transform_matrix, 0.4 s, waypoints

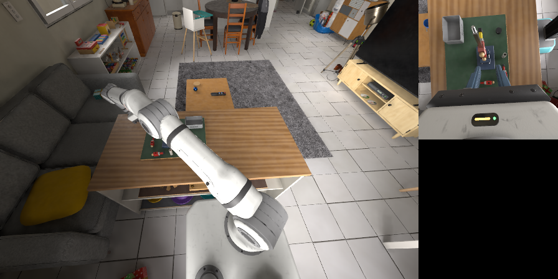R 594 406 981, -1 -50 -87, -100 0 1, 34. Base. Camera -2 143 1580, 60 -6 -80, -9 -100 0
matrix: 0.001 -1.000 -0.006 0.594 -0.869 0.002 -0.496 0.406 0.496 0.006 -0.869 0.981; gripper: 0.034
base: 0.000 0.000 0.000

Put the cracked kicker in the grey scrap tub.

matrix: -0.010 -1.000 -0.012 0.610 -0.868 0.015 -0.497 0.390 0.497 0.006 -0.868 0.986
